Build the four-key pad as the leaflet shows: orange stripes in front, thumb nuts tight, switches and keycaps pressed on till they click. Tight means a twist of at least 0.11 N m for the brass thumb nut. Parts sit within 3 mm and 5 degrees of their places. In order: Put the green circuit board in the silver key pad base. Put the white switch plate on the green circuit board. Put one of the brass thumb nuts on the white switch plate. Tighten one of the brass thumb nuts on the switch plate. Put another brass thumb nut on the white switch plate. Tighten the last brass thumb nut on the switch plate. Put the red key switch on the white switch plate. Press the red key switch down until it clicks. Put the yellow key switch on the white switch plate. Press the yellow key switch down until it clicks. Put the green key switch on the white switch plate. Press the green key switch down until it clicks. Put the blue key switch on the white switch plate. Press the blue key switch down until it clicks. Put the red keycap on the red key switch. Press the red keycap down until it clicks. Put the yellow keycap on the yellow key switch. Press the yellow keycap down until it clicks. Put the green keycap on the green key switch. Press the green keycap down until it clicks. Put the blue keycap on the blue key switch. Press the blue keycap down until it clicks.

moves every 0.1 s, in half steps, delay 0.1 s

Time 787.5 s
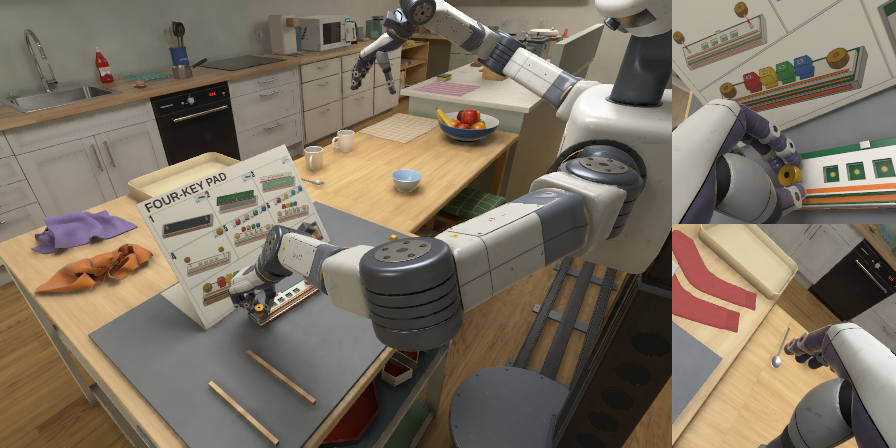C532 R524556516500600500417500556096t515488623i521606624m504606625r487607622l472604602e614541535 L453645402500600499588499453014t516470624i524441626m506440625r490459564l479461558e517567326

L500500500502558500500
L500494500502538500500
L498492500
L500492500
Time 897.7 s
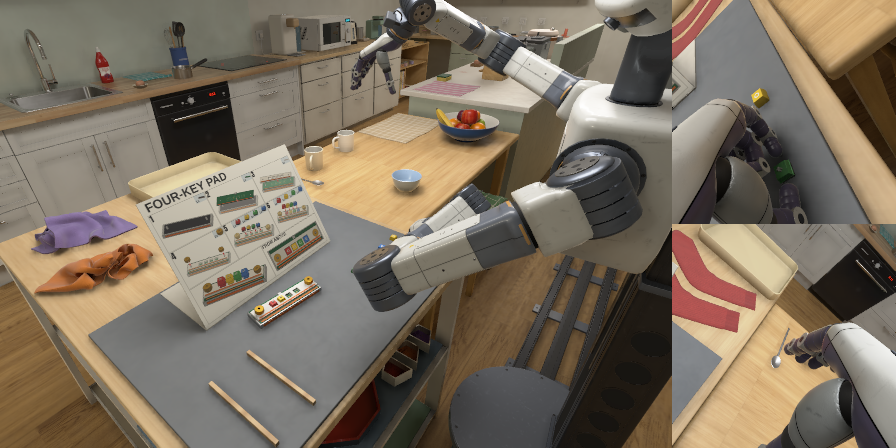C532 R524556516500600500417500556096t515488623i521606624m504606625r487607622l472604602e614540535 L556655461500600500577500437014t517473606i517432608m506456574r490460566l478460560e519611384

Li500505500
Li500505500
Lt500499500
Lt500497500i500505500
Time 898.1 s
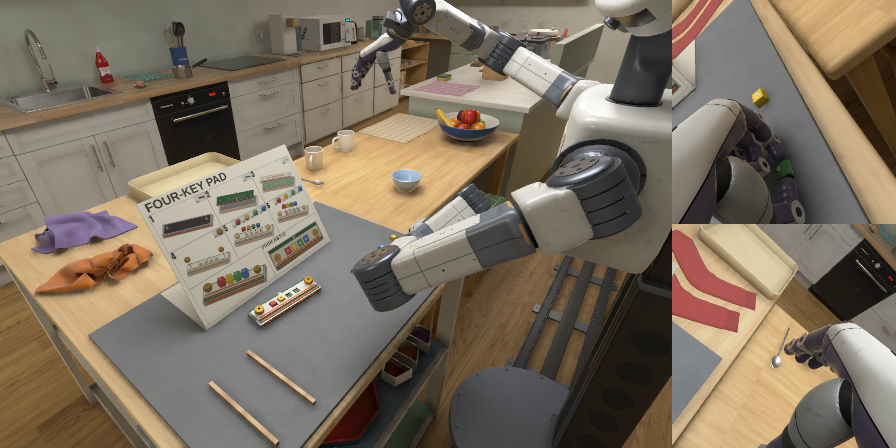C532 R524556516500600500417500556096t515488623i521606624m504606625r487607622l472604602e614540535 L556655461500600500577500437006t517469606i518439608m506457574r490460566l478460560e519611384

Lt500496500i500505500
Lt501500500i500501500
Lt501499498i501502498m500500499r500500499l501500499
Lt501498498m500500497r500500497l501500497
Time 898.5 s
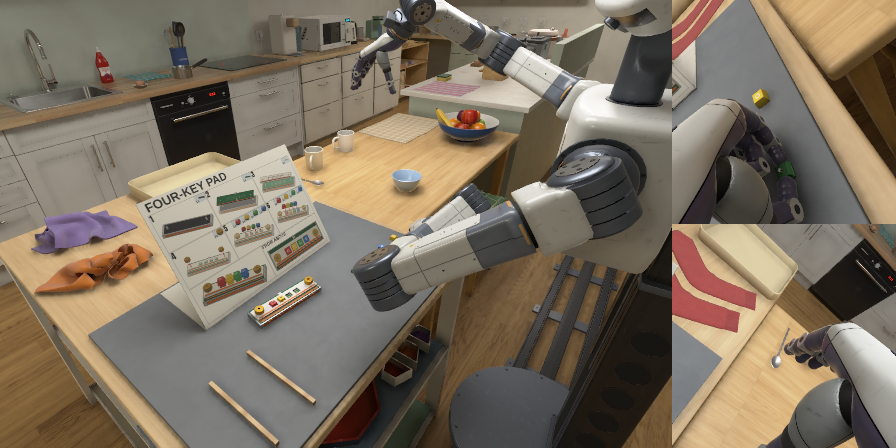C532 R524556516500600500417500556096t515488623i521606624m504606625r487607622l472604602e614540535 L556655461500600500577500437004t517468607i518441609m506457574r490460566l478460560e519611384

Lt500496498i501504498
Lm500500497r500500497
Lm500500497r500500497l500500498
Lt500498499m500500497l500500498
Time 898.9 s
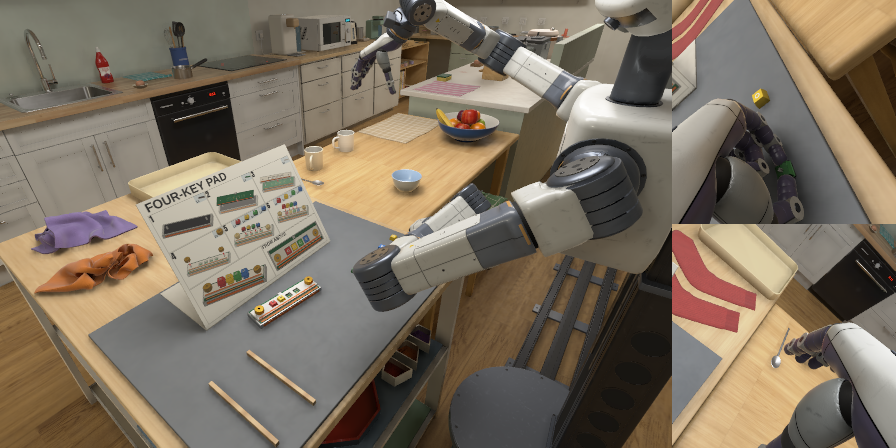C532 R524556516500600500417500556096t515488623i521606624m504606625r487607622l472604602e614540535 L556655461500600500577500437003t518467606i519442608m506456571r490460563l479460557e519611384

Lm500500497r500500497l500500498
L498490500e495490505
L498470500m500499498r500499498l500499498e491482509
L487450494
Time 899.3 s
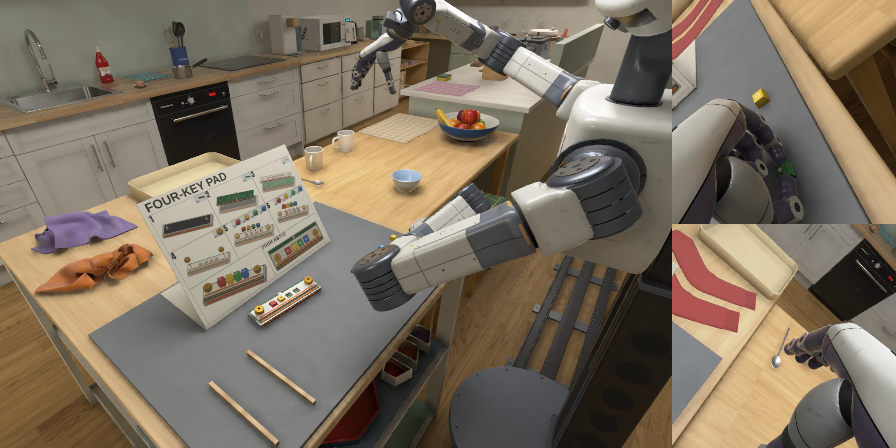C532 R524556516500600500417500556096t515488623i521606624m504606625r487607622l472604602e614540535 L556654461500600500577500437002t518467606i519442608m506456567r490460560l479460555e519611384

L466440482500502500500
L439450467500504500500
L417472456498504500500
L403490448498504500500e477452389
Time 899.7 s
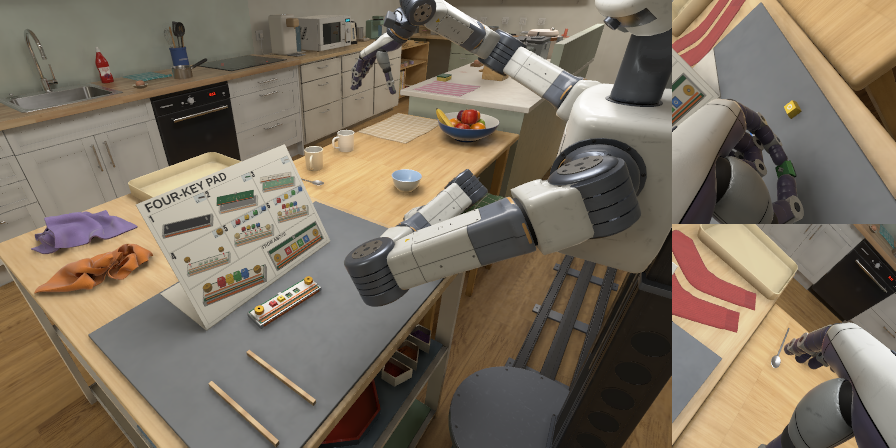C532 R524556516500600500417500556096t515488623i521606624m504606625r487607622l472604602e614540535 L550644458500600500577500436003t518466606i519442608m506455566r490459559l478459553e514604379

L400498446500504500500e485448384
L401500448502504500500
L399500448500504500500
L397500448500506500500
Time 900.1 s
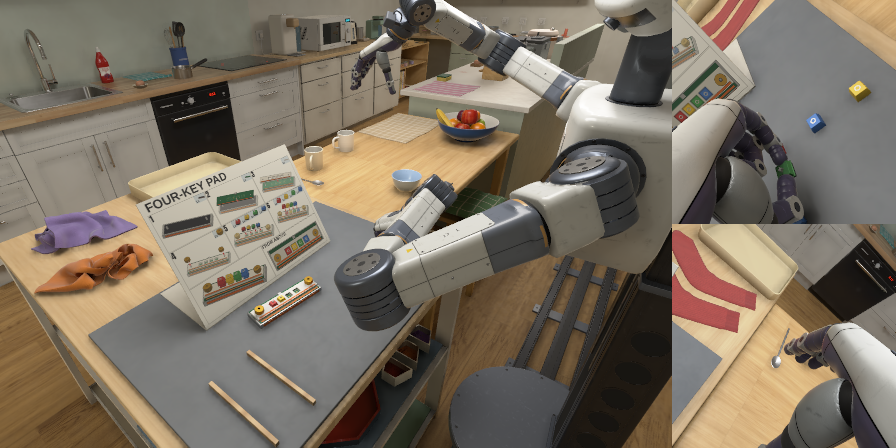C532 R524556516500600500417500556096t515488623i521606624m504606625r487607622l472604602e614540535 L530643448500600500575500434003t518466606i519442608m506455566r490459559l478459553e511594356

L399500448
L400500446500504500500
L400500446500504500500e520460432
L399500448502504500500e519462444
